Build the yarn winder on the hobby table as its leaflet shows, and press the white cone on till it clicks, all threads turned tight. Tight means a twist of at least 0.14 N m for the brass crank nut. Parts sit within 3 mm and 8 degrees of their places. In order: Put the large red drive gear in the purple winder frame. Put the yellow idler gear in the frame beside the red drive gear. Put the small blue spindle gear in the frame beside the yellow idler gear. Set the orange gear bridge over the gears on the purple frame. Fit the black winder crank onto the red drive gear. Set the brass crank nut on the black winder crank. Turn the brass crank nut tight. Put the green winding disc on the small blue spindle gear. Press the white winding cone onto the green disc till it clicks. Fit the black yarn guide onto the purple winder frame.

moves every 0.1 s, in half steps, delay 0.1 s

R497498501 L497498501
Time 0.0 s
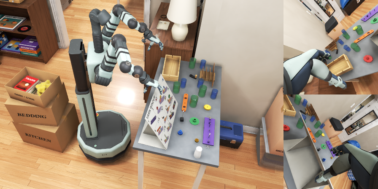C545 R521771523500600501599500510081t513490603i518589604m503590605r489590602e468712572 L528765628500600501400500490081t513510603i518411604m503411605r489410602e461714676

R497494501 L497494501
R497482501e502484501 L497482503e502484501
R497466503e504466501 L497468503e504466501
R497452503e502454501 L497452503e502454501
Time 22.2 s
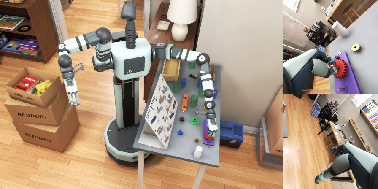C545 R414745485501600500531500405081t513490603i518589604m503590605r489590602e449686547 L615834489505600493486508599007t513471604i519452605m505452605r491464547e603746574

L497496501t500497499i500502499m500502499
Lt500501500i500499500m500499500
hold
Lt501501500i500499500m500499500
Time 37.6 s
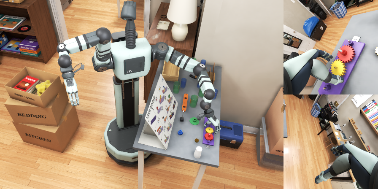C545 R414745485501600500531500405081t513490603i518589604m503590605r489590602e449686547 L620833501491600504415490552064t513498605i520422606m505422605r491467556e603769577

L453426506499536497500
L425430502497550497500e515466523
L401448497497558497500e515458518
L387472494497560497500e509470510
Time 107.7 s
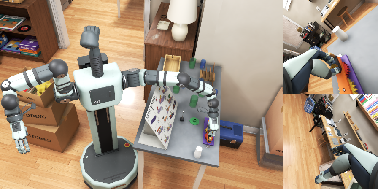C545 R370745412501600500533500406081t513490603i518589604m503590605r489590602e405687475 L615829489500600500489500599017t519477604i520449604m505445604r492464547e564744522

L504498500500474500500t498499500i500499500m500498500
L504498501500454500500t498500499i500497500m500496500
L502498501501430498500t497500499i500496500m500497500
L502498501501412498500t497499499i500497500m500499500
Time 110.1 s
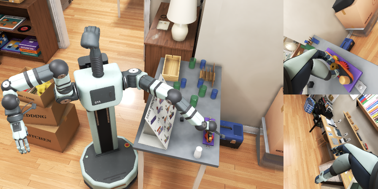C545 R370745412501600500533500406081t513490603i518589604m503590605r489590602e405687475 L616829489500600500457500410025t513478604i520441605m506440605r492467554e547746489

L497496503t500495500i500499500
Lt500495500
L497498501500504500500t500500499
L497498501500522500500t500493498i500504500m500505499r500500499
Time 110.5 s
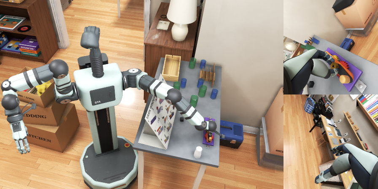C545 R370745412501600500533500406081t513490603i518589604m503590605r489590602e405687475 L616829489500600500457500410022t513474605i520440605m506439606r492466555e547745489

L499498504500544500500t501487495i500507499m499508497r500500497
L499496504500570500500t501486496
L499496502503590499500t501486496i499505499m500508498e491436514
L499496502501598498500t500484495i499505499m500508498r500500498
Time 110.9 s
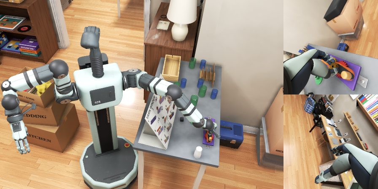C545 R370745412501600500533500406081t513490603i518589604m503590605r489590602e405687475 L615829488499600500426500433018t514473604i520444605m504441605r492466553e546733492

L501496503500600500500t500482493i499505498m501509497r500500498
L503496503500600500500t500480492i499506498m500510496r500500498
L503496503501600498500r500500498
L504496501501600498500m500509497r500500498
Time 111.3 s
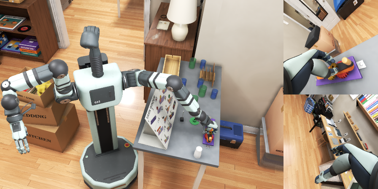C545 R370745412501600500533500406081t513490603i518589604m503590605r489590602e405687475 L615829488499600501400499499017t514473604i519445604m505442605r492466551e548725499

L504496501500600500500r500500498
L506498502500600500500
L506498500500602500500
L504498500500602500500t498480492r500499499
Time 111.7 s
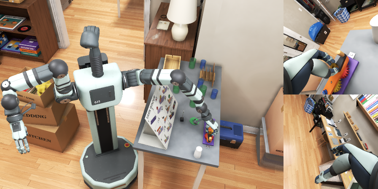C545 R370745412501600500533500406081t513490603i518589604m503590605r489590602e405687475 L614829489499600501424499565017t515474604i519445604m505443605r492466549e556729511

L503498497498600499500
L503498497498586499500
L501498496500568500500t497479492i500503499m501506498r500499499
L501498496500540500500
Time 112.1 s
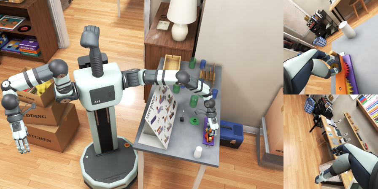C545 R370745413501600500533500406081t513490603i518589604m503590605r489590602e405687475 L615829489499600501479499598017t515475604i519446604m505444605r492465548e563742521

hold
hold
hold
L502496494499500497500t496484495i500502500m500504499
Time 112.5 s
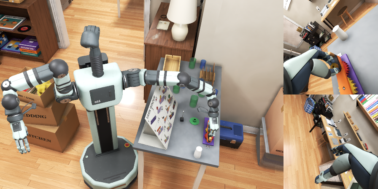C545 R370745412501600500533500406081t513490603i518589604m503590605r489590602e405687475 L615829489499600501490499600017t515475604i520446604m506444605r492464547e564745523

L502496494499498497500t499495499i500501500m500502500
L500498494500496500500t500501500i500499500m500499500
L500498494500492500500
L501498496500476500500i500498500m500498500
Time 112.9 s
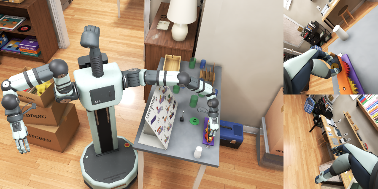C545 R370745412501600500533500406081t513490603i518589604m503590605r489590602e405687475 L615829489499600500488500599021t515478605i520446604m506444605r492464547e563743522

L501498498500454500500t500498499i500498500m500498500
L500496500499428497500t499498499i500497500m500497500
L498496499499412497500i500499500m500499500
L498496499501404498500
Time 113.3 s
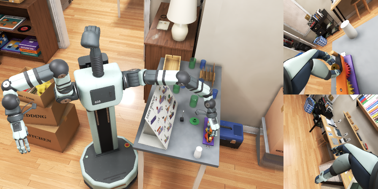C545 R371745412501600500533500406081t513490603i518589604m503590605r489590602e405687475 L616829488500600500450500587027t514481605i520443604m506441605r492464547e558732513

L500496500500400500500t501496499i500502500
L500496500500400500500t501496499
L500496500500400500500i500501500e460490436
L500496500501400498500t501497500
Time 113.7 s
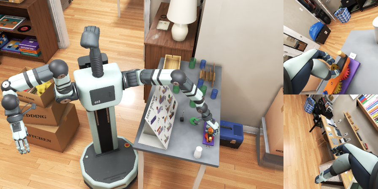C545 R370745412501600500533500406081t513490603i518589604m503590605r489590602e405687475 L615829488499600500406499534024t515479604i520444604m506441605r492464547e550725502

L499498502501398498500
L499498502501398498500
L499498502501398498500t501500500
L499498502499398497500t500501500
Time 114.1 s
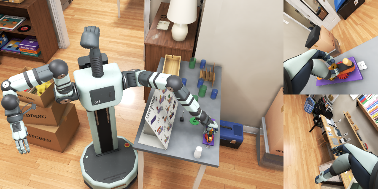C545 R370745412501600500533500406081t513490603i518589604m503590605r489590602e405687475 L615829489499600500407499463022t515477604i520444604m506441605r492464547e546730493

L499498502499404497500
L497500503500418500500
L496500500500436500500
L496500500500464500500
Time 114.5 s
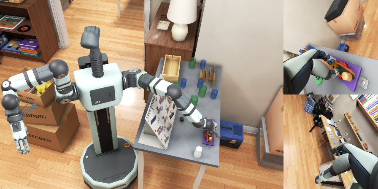C545 R370745412501600500533500406081t513490603i518589604m503590605r489590602e405687475 L616829489500600500449500414023t515478604i520444604m506440605r492464547e547744489

L496498500500488500500
Lm500502499
hold
Lt497499500i500497501m499500500r500502509
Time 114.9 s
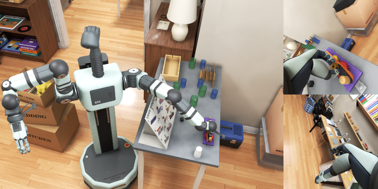C545 R370745412501600500533500406081t513490603i518589604m503590605r489590602e405687475 L616829489500600501458501409024t515478604i520443604m506440605r492464547e547746489

Lt497496500
Lr500501507
Lt499496500
Lt500496500
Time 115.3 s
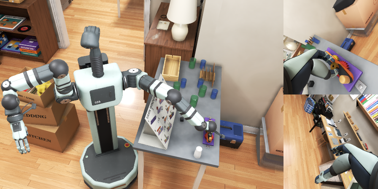C545 R370745412501600500533500406081t513490603i518589604m503590605r489590602e405687475 L616829488500600501458501409022t513475604i520441605m505439605r492466555e547746489

Lt500497499i500502499m500503499
L499498504500504500500t501489497i499506499m500507498r500500498
L499498504500524500500t502482493i499510498m500510497
L499498504500546500500t502481493m500510497r500500497
L499496502500570500500t502480493i499509498m500510497
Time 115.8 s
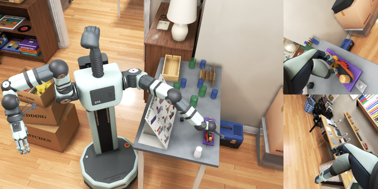C545 R370745412501600500533500406081t513490603i518589604m503590605r489590602e405687475 L616829488500600501448500415018t513473604i520444605m505441605r492466554e546741490

L499496502500590500500t500484494i499506498m500509497r500500498
L499498502500598500500t500487496i499504499m500507498r500500498e496442522
L501498503500598500500t500485495i499504499m501508498r500500498
L501500503502600501500t500483494i499505499m501509497r500500498
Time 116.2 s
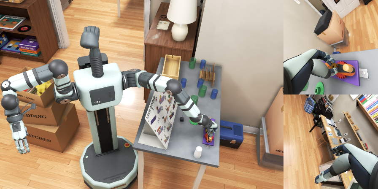C545 R370745412501600500533500406081t513490603i518589604m503590605r489590602e405687475 L615829488499600500407500464017t514473604i520445605m504442605r492466551e546728495

L503500503503600499500t500481492i499506498r500500498
L500504504502600501500t500487495i500503499m500505498r500500498
L502506505500600500500t500486495i500502500m500506498r500499498
L505506504500602500500t500485494i500502499
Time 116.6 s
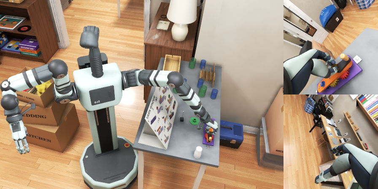C545 R370745412501600500533500406081t513490603i518589604m503590605r489590602e405687475 L614828488500600501406499534011t514471603i519450603m505444604r492466549e551725505

L505506504500602500500t500484494i499502499
L506506502502602501500t500483493i499502499m499506498r500499499
L504506501502600501500
L504508500500586500500
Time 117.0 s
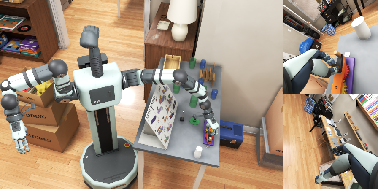C545 R370745412501600500533500406081t513490603i518589604m503590605r489590602e405687475 L614828489500600501453499588011t517471604i519450603m505446604r492465547e560735516

L504508500500568500500
L504506501500540500500
hold
hold
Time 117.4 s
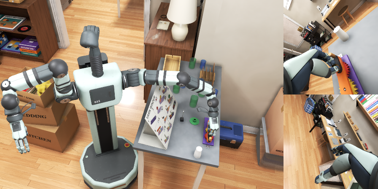C545 R370745412501600500533500406081t513490603i518589604m503590605r489590602e405687475 L615828489499600500491500600011t519471603i519450603m504446604r492464547e564744523

hold
L503506499501498498500
L503506499501496498500t496489496i500499500m501502499r500500502
L503506497500496500500t494501500i501494502m501498501r500501504
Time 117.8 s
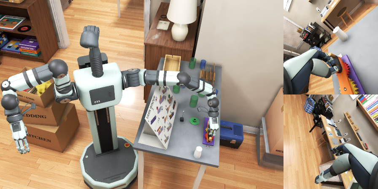C545 R370745412501600500533500406081t513490603i518589604m503590605r489590602e405687475 L615828489500600500490500600011t519471603i519450603m504446604r492464547e563743522

L503506497500492500500t494509501i501491502m501495501r500501506
L503506497500476500500t493510501i501492502m501494502
L504506501500454500500t493510501m500496501r500501505
L502506505500428500500t493508500
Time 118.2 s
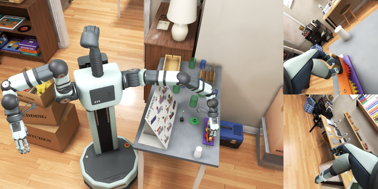C545 R370745412501600500533500406081t513490603i518589604m503590605r489590602e405687475 L615828487500600500478500598024t516478604i520442605m505441605r492465553e562739519

L504506508501410498500t493507500
L502504505501402498500
L501498503501400498500t499500500
L497496501500400500500t502497501
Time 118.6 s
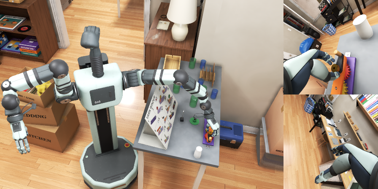C545 R371745412501600500533500406081t513490603i518589604m503590605r489590602e405687475 L616829488500600500424500565032t509485604i520441606m505440605r492466556e554727508

L497496501500400500500
L500496500501400498500t503497500
L500498500501400498500
L500498500501400498500
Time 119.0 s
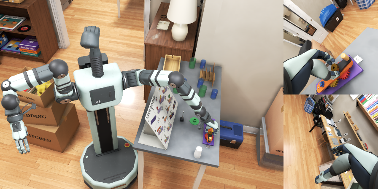C545 R370745412501600500533500406081t513490603i518589604m503590605r489590602e405687475 L615829489499600500400499499028t512482605i520441606m505440605r492466556e547726498

L499498502498398499500
L497498501498398499500
L497498501500402500500
L497500501500418500500
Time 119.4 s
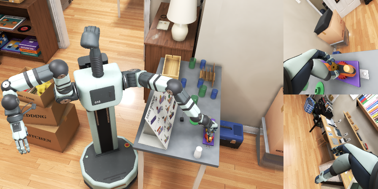C545 R370745412501600500533500406081t513490603i518589604m503590605r489590602e405687475 L616829489500600500427500432028t513481604i520441606m505440605r492466556e547737491

L496500500500438500500
L496500500500464500500
hold
hold
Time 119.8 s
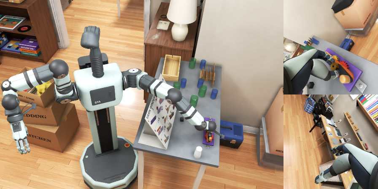C545 R371745412501600500533500406081t513490603i518589604m503590605r489590602e405687475 L616829489500600500458500409028t513481604i520441606m505440605r492466556e547746489

hold
hold
L499498504t500499500i500503500
L500498504t500496500i500506500
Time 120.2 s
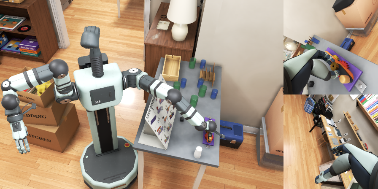C545 R370745412501600500533500406081t513490603i518589604m503590605r489590602e405687475 L616829489500600500457500410028t513481604i520441606m505440605r492466556e547746489

Li500506500
Lt500496500i500507500
Lt500496500i500501499
L497498501500502500500
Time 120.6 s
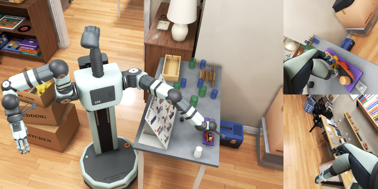C545 R370745412501600500533500406081t513490603i518589604m503590605r489590602e405687475 L616829489500600500457500410022t513477604i520446606m505440605r492466556e547746489

L497498501500522500500t500496499i499506498m500503499
L497498501501546498500t500489497i499511498m500506498r500500498
L497498503500570500500t501484494i498513497m500509497e491438507
L497498503502590501500t501486495i499509497m500507498r500500497
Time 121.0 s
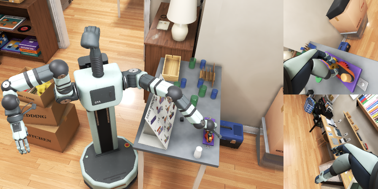C545 R370745412501600500533500406081t513490603i518589604m503590605r489590602e405687475 L616829489500600500432500427017t513475604i520448605m505443605r492466554e546737491

L497498503502598501500t501484494i498509497
L497498503500600500500t501482494m500507498r500500498
L499496504500600500500t500481493i498510496r500500498
L500498504500600500500m500507497r500500498
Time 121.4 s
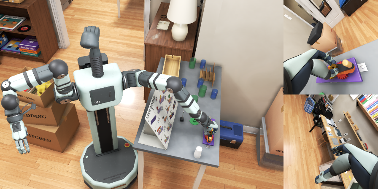C545 R370745412501600500533500406081t513490603i518589604m503590605r489590602e405687475 L615829488499600500401499490017t514475604i520449605m505443605r492466552e547726497

L500498504500600500500t500480493i499511496m500508497r500500498
L502498507503600499500
L504498508503602499500i499507498r500500498
L504498506500602500500
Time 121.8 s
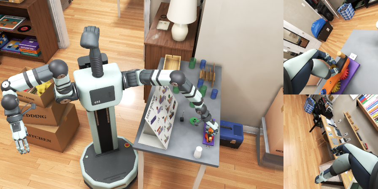C545 R370745412501600500533500406081t513490603i518589604m503590605r489590602e405687475 L615829488499600501419499559014t516475604i520452604m505445604r492466550e554727508

L504498506500602500500
L505500504500600500500t497480493r500499499
L505500504500586500500
L505500504501568498500t494481493
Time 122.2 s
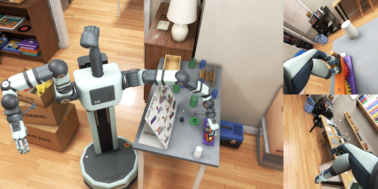C545 R370745412501600500533500406081t513490603i518589604m503590605r489590602e405687475 L614829489499600500474500597014t518475604i520452605m505446604r492465548e562740519

L505500504501540498500
Lt493481493r499499499
hold
hold
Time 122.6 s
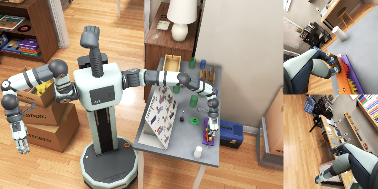C545 R370745412501600500533500406081t513490603i518589604m503590605r489590602e405687475 L614829489499600500491500600014t517474604i520451605m505445604r491464547e564745523

L506500500501498498500t495486495i499505498m500504498
L508500501501496498500t498495499i500502500m500502500
L508500501501496498500t501500500i500499500m500501500
L506500500501492498500t500501500m500499500
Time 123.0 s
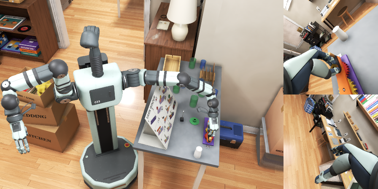C545 R370745412501600500533500406081t513490603i518589604m503590605r489590602e405687475 L615829489500600500489500599016t518476604i521451605m506445604r491464547e564744523

L504500500500474500500i499499500
L504498501500454500500t498500500m500498500
L504498501501430498500t498501499i500498499m500497500
L502496501501412498500t498502499i500496499m500496500
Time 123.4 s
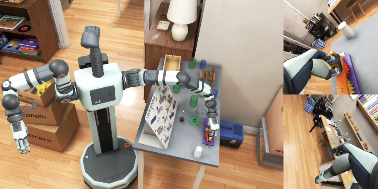C545 R371745412501600500533500406081t513490603i518589604m503590605r489590602e405687475 L616829488499600500459500591022t518480605i521448605m506443604r491464547e560736516

L499496502501404498500m500498500
L499496502501404498500m500501500
L500498500501404498500t500499500i500500501
L498498499498402499500i500501500
